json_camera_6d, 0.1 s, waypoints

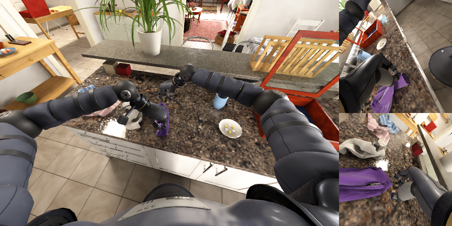R -18 -85 662, -1 62 79, -84 -43 33, 29, tips 10 20 127, 24 79 128, 5 50 102, -10 41 62, -21 40 56. L -45 67 521, 1 62 78, -99 -8 8, 0, tips 16 -41 123, 17 -54 124, 6 -45 63, -10 -43 56, -22 -42 51. Base. Head -6 52. Camera 546, 0 -62 -78
{"right": {"position": [-0.018, -0.085, 0.662], "rotation": [-0.537, 0.660, -0.526, -0.844, -0.426, 0.326], "gripper": 0.029, "thumb": [0.010, 0.020, 0.127], "index": [0.024, 0.079, 0.128], "middle": [0.005, 0.050, 0.102], "ring": [-0.010, 0.041, 0.062], "little": [-0.021, 0.040, 0.056]}, "left": {"position": [-0.045, 0.067, 0.521], "rotation": [-0.115, 0.778, -0.617, -0.993, -0.083, 0.081], "gripper": 0.000, "thumb": [0.016, -0.041, 0.123], "index": [0.017, -0.054, 0.124], "middle": [0.006, -0.045, 0.063], "ring": [-0.010, -0.043, 0.056], "little": [-0.022, -0.042, 0.051]}, "base": [0.000, 0.000, 0.000], "head": [-0.099, 0.902]}

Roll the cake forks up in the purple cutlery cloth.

{"right": {"position": [-0.018, -0.085, 0.662], "rotation": [-0.548, 0.654, -0.521, -0.836, -0.435, 0.334], "gripper": 0.095, "thumb": [0.013, -0.009, 0.123], "index": [0.026, 0.104, 0.124], "middle": [0.006, 0.100, 0.126], "ring": [-0.010, 0.039, 0.064], "little": [-0.021, 0.040, 0.057]}, "left": {"position": [-0.045, 0.067, 0.521], "rotation": [-0.116, 0.779, -0.616, -0.993, -0.083, 0.081], "gripper": 0.000, "thumb": [0.019, -0.063, 0.113], "index": [0.022, -0.031, 0.113], "middle": [0.006, -0.045, 0.063], "ring": [-0.010, -0.044, 0.056], "little": [-0.022, -0.042, 0.051]}, "base": [0.000, 0.000, 0.000], "head": [-0.093, 0.902]}
